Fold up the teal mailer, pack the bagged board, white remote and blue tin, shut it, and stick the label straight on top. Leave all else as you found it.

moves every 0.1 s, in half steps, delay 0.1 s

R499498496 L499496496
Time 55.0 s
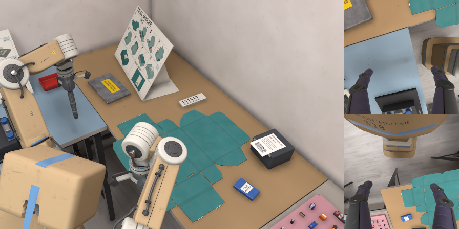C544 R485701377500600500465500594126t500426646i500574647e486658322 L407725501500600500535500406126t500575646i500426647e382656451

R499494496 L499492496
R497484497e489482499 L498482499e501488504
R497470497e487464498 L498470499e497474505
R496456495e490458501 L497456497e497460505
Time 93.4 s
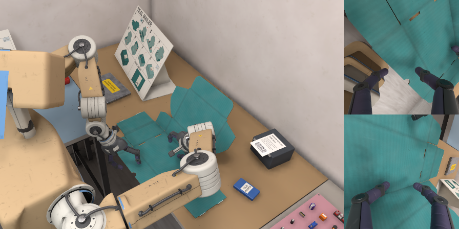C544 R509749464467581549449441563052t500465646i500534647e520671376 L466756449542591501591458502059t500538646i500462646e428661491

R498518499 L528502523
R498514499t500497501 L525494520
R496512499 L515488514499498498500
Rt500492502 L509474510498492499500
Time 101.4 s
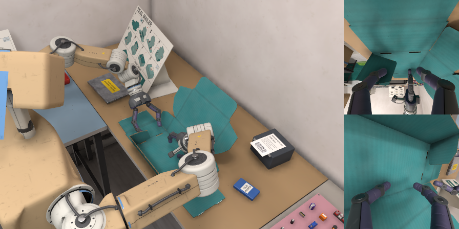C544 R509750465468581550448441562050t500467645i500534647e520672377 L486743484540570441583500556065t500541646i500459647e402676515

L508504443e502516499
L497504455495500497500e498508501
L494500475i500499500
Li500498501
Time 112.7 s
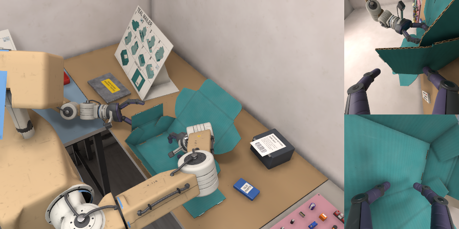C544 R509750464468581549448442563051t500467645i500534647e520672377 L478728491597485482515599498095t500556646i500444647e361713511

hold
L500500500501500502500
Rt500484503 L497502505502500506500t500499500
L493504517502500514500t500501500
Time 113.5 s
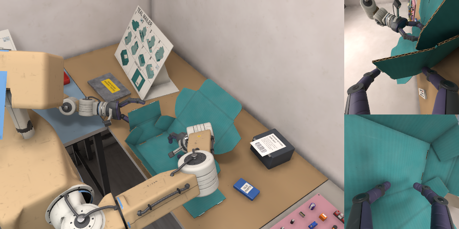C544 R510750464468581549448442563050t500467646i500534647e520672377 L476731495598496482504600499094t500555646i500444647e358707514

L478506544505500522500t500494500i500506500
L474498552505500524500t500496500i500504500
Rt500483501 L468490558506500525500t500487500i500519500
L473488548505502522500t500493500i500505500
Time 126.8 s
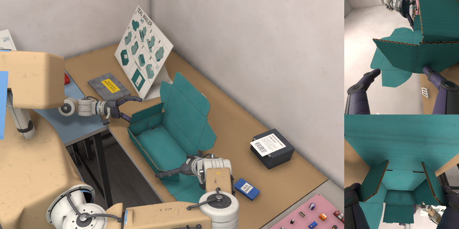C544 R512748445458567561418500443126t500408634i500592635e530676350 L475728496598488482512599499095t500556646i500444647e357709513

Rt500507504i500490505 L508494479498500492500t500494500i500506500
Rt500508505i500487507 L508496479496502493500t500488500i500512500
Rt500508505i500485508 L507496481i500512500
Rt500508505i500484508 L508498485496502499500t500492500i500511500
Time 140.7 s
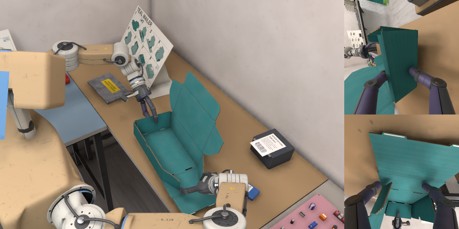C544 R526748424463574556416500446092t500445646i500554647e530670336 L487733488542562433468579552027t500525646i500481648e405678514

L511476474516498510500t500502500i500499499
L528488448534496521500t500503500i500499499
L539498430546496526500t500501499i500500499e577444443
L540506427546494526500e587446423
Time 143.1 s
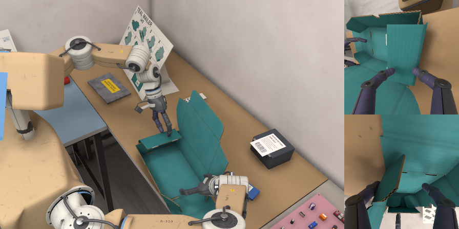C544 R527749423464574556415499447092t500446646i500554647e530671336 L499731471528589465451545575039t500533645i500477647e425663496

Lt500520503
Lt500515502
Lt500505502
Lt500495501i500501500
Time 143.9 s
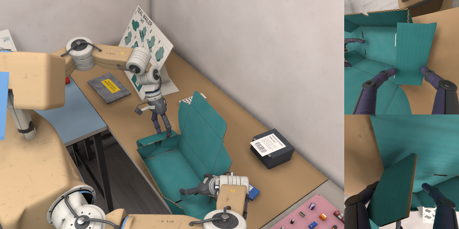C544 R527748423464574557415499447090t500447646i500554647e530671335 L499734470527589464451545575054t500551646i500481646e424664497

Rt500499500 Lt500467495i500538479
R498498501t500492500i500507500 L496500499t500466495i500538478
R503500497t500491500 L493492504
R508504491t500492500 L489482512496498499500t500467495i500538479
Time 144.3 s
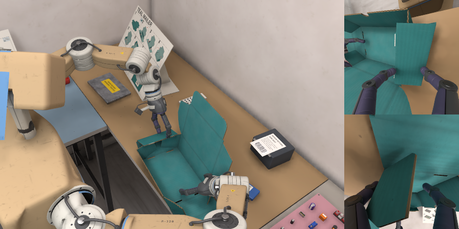C544 R527748423464574557415499447100t500442646i500558647e530671335 L499734470527589464451545575054t500551646i500480646e424665497

R510504484t500495500 L484482522492496494500t500477498i500522490
R512502478 L476490524484492488500t500493500i500489500
R512500471502502499500t500501500 L470494526470482478500t500504500i500469500
R512500463504506499500t500503501 L465494529459474469500t500508500i500466499
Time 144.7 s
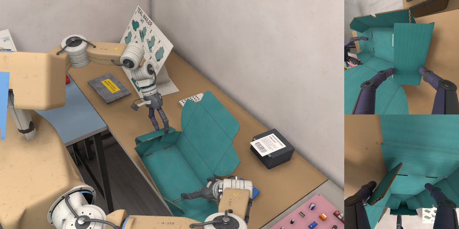C544 R530750419464574557415499447109t500435646i500561647e530671333 L496731474535584458451554568054t500545646i500474647e418666503

R511500455506508500500 L462494533452470465500i500475499
R513500448508508500500t500502500 L464496532451470463500i500490499
R513498446507508502500 L468504526457476461500i500498500
R512496442505506503500 L473512521466482462500e408578507
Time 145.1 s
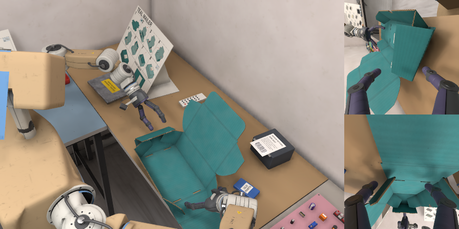C544 R533750410467571562412502452106t500438646i500561647e529673323 L490730480563556446457583536093t500555646i500445647e393684518

R511494434506504505500 L476524518468486464500i500501500e425574494
R508492429506502505500 L477532515472488464500e441574485
R502492432504502505500 L479536513476488470500e457566482
R500492446501502504500 L482528510482492476500
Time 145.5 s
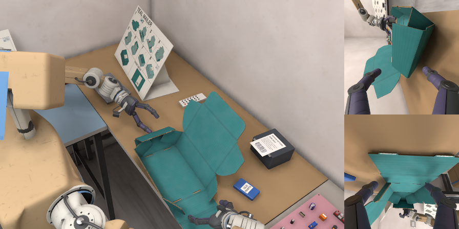C544 R535749396467568566411501454106t500439646i500561647e525674311 L486735484578527444477596514093t500555646i500446647e376700518

R501494468 L489518505489496485500
R498496488 L494506502496498493500
hold
R498498499
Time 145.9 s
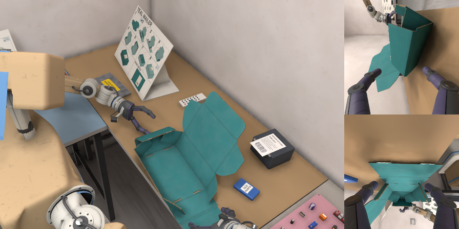C544 R535748390467567566411500455106t500439646i500561647e522674305 L484738485582516445485599507092t500555646i500446647e372706516

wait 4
L498498501
hold
L498498501
hold
hold
Rt500493500i500507500
Rt500481497i500519497
Rt500471488i500529488
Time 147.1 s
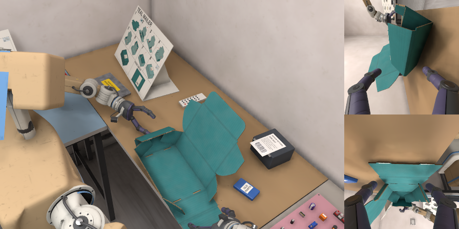C544 R535748390467567566411500455115t500434646i500565647e522674305 L484738485582516445485599507092t500555646i500446647e372706516

Rt500470482i500533482
Rt500479484i500524485
hold
hold
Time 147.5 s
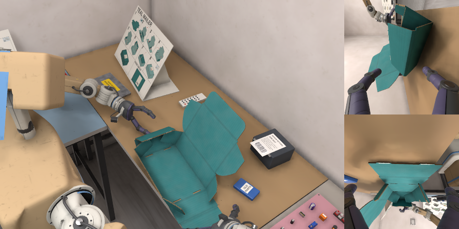C544 R535748390467567566411500455126t500400628i500600630e522674305 L484738485582516445485599507092t500555646i500446647e372706516

hold
hold
R491508511 L498494494499498496500
R482518524502498501500 L500492487498498494500
R474528539502496501500 L502490480497496490500
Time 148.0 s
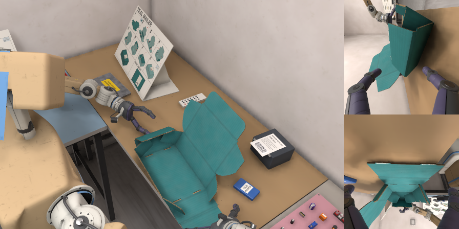C544 R534750392467567566411500455126t500399627i500602629e522674306 L484737485582515445486599507092t500555646i500446647e371707516

R469532549500496500500 L504488474494496487500
R468522552 L504486474494496487500
R468510552 L503488476495496489500
R471502549502500499500 L501492483498498492500
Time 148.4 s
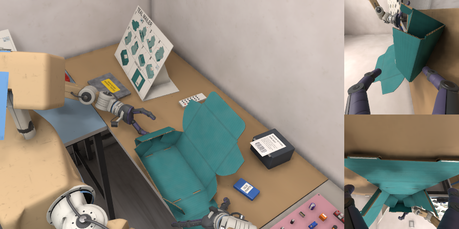C544 R528756402464567565412499453126t500399627i500602629e526677313 L486735480585507447494600503092t500555646i500446647e371710514

R472500546 L499494490498498494500
R472498546
R472496544
R475496541 Lt500499500
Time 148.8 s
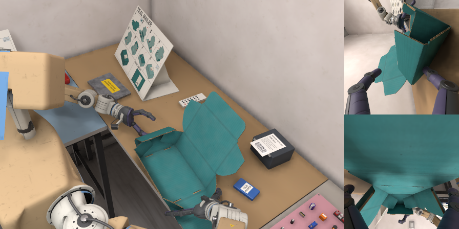C544 R523756412464566566412500453126t500399627i500602629e528679319 L486735478586503448497600502093t500555646i500446647e371712513

R479496536
R482494531
R484492524t500499499i500501499
R488486514 L497494497499500496500
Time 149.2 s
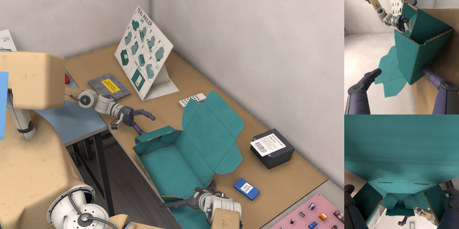C544 R519756419464566566412500453126t500399627i500602629e529680325 L486735478586503448497600502092t500555646i500446647e371712513

R494480506t500498499 L498490494496500493500
R496476501 L498484492493502490500
R496476501t500506505i500501500 L500484492492500488500
R496482501t500512510i500499500 L500486492495500489500
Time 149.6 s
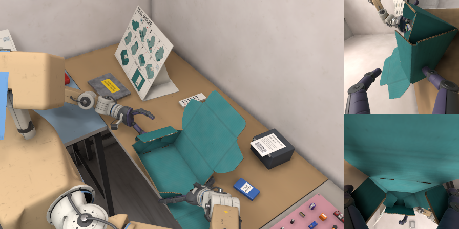C544 R518752421465566566412500453126t500398626i500602629e529679325 L486733478585497448502600499092t500555646i500446647e370714512

R496488501t500501500i500498502 L500490494496500493500
R496490499t500503502i500484511 L500492494496500495500
R498490499t500514507i500472517 L500492494
R498490499t500523512i500462518 L500494494
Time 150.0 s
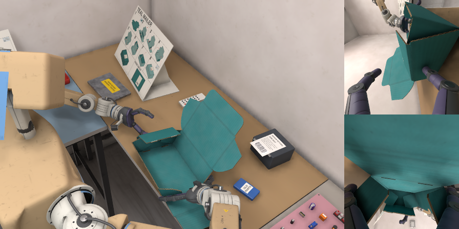C544 R518750421465566566412500453126t500403630i500597633e529678325 L486731477585492448507600496093t500555646i500446647e371716511

R500488500t500521510i500469514 L500494494497500497500
R498488501t500530513i500462510 L500494494
R498490501t500525511i500469508
R496490501t500520509i500473507 L501496489t500498500
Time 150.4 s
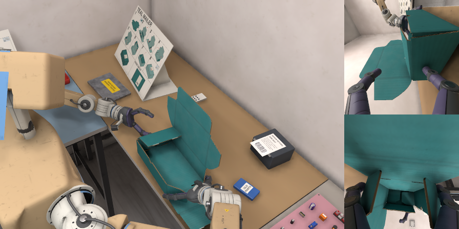C544 R518748420465567566412500453126t500416638i500581642e529677324 L486730477585491449508600496093t500555646i500446647e371716510

R494492502500498500500t500516507i500482506 L503496489497502497500
R494492502t500512506i500488504 L503494489
Rt500510505i500493503 L503496489t500494501i500505500
Rt500508504i500496502 L504498486
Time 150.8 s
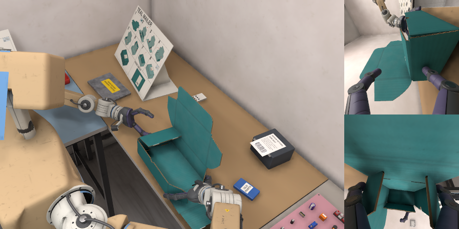C544 R519748420465567566412500453126t500415639i500581641e529676323 L486730476585491448508600496092t500555645i500446647e371716510

Rt500506503i500499501 L507500483i500505500
Rt500504502i500500499 L508502479i500505500
Rt500503502i500501500 L510506478i500505500
R495496504t500502501i500498501 L509508481t500498500
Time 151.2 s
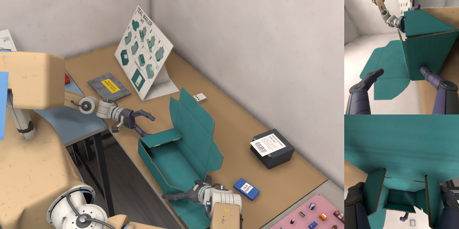C544 R518747420465567566412500453126t500414639i500588638e529676323 L487731474585491448508600496081t500550646i500453647e372717510

Rt500505502i500493504 L505506484t500496500
Rt500509504i500486507 Lt500495500
Rt500512506i500482508 Lt500498500i500504500
Rt500516507i500476510 Lt500493500i500513499
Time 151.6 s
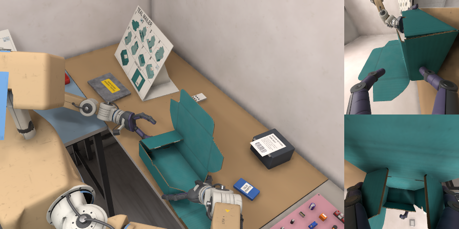C544 R519747419465566566412500453126t500415638i500588637e529676323 L488733473585491448508600496076t500548646i500455647e373718509

Rt500518507i500473510 Lt500486500i500521498
Rt500518507i500474510 L503496491t500498501i500496500
Ri500473510
Rt500519507i500471510 Lt500507501
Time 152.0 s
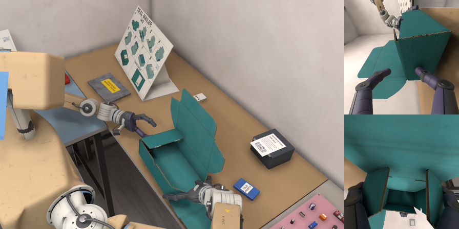C544 R519747419465566566412500453126t500417639i500585638e529676323 L488733473585491448508600496059t500541646i500465646e373718509

Rt500519508i500470511 Lt500504501
hold
Ri500469511
R491500505501498498500i500471510 L501496489
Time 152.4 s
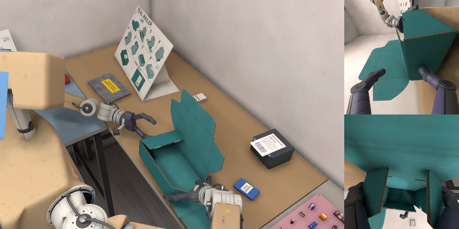C544 R519747419465566566412500453126t500417639i500585638e529676323 L488733473585491448508600496074t500547646i500456646e373718509

R491504505503498497500t500518507i500472510 L500498487499502496500t500499500
R490512503507498496500 L500502485501502496500
R490518503508498493500t500517507i500474510 L499504484502500493500t500498500
R490522503510498493500 L497508484504500493500
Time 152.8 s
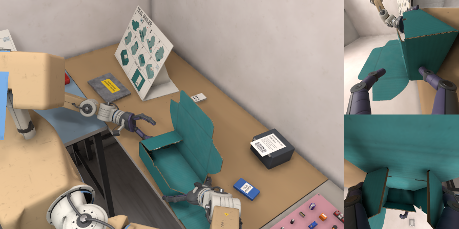C544 R519749419466565568412503453126t500417639i500585638e528677322 L488734472585491448509600498074t500547646i500456646e373718509

R490520503508498493500 L497508482506502492500t500497500
R492514502506498494500 L501506483510504497500t500495500i500505500
R493506504 L507504481514508506500t500495500
L514502479527512521500t500495500i500505500
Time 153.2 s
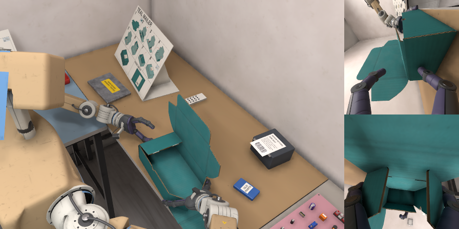C544 R518753419469563572412509454126t500417639i500585638e528681320 L488736471585494447511599506069t500544646i500458646e373719509

L521504473542520542500t500495500i500504500
L526508467555524556500i500504500e591392537
L527512465564526564500t500491500i500514498
L522516468560524561500t500483498i500525494
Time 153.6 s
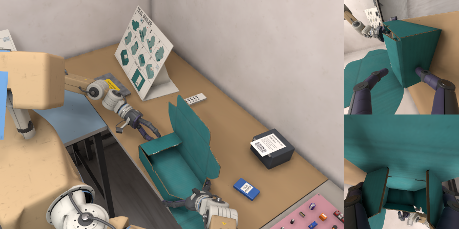C544 R518753419469563572412509454126t500417639i500586638e528681320 L492740466568546443479587545057t500540645i500466646e389697517

L516514476549520552500t500472494i500536488
L509512483536516541500t500480496i500521493
L507508488524514532500t500488499i500507499
L505506488514512525500t500496500i500493503
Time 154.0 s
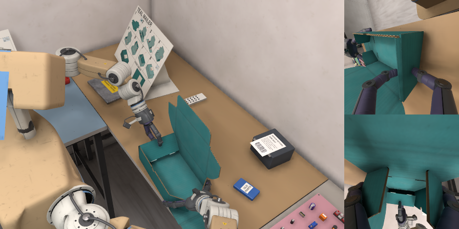C544 R519754418469563571412509454126t500417639i500586638e528681320 L493743465545577454463563568025t500529644i500488641e407683512

L503508491510510520500t500501501i500486504
L501510491510508518500t500503501i500487503
L500510494512508517500
L501508496516506518500
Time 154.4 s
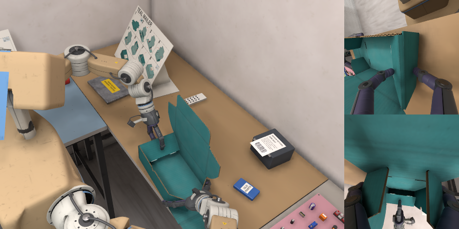C544 R518754419469562571412509453126t500417639i500586638e528681320 L494745464528587459459549577043t500534645i500474645e421675502

L501508498520504519500
L499506498522502516500
L498506499519502513500t500493500i500505500
L496506501516500510500
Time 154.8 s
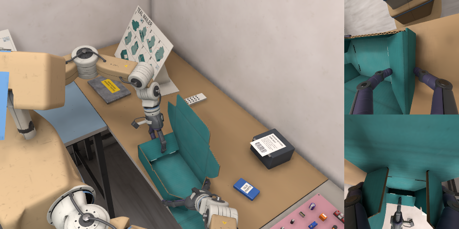C544 R518754419469562571412509453126t500417639i500586638e528681320 L494747464517594470456534583045t500534645i500472645e428671494

L495508504512500507500
L494508502507500504500t500493499i500507499
L494508502507500502500t500493499i500508498
L495506504507500502500t500492499i500509498
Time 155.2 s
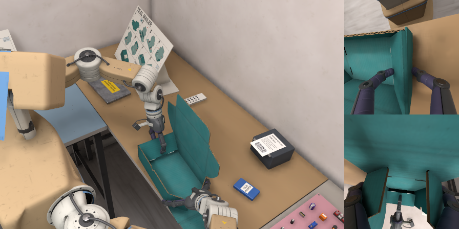C544 R518754419469563571412509453126t500417639i500586638e528681321 L494749465512597477455526585033t500528645i500478645e432669488

L495504504505500503500t500491499i500509498
L495502504505500503500t500491498i500510498
L496500501507500502500t500490498i500511497
L496500501507500502500t500489498i500511497
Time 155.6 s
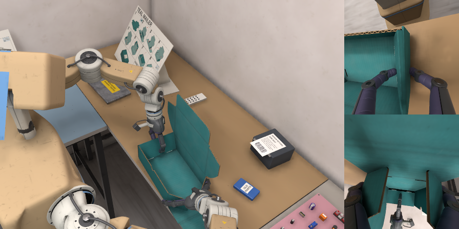C544 R518753419469563571412509453126t500417639i500586638e528681321 L493750466510598482454521586022t500523644i500484644e433669486

L496498501505500503500t500488498i500511497
L496498501505500503500t500487497i500511497
L496496499505500503500t500486496i500511496
L498496499t500485495i500512496
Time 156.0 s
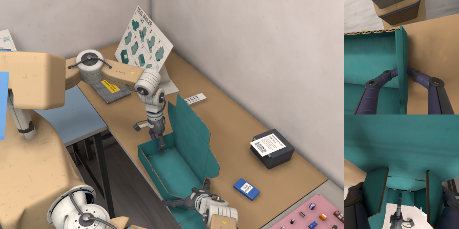C544 R518754419469563571412509453126t500417639i500586638e528681320 L493750467508599485453517587011t500518645i500491643e434669484

Lt500485495i500513495
Lt500484494i500514494
Lt500483493i500515493
Lt500483493
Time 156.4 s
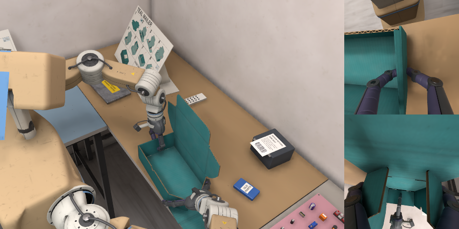C544 R518753419469563571412509453126t500417639i500586638e528681320 L493750467507599486453516587007t500516645i500492643e435668483

Lt500482492i500516492
Lt500481492i500517491
Lt500481491i500518490
Lt500480491i500519490
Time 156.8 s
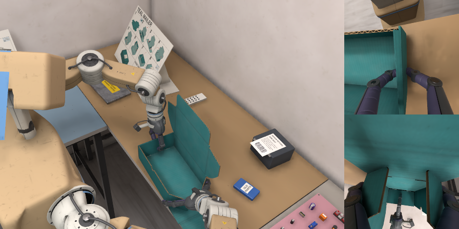C544 R518753419469563572412509453126t500417639i500586638e528681320 L493750467507599486453516587006t500516645i500493643e435668483

Lt500480490i500520489
Lt500479490
Lt500478489i500521487
Li500522487
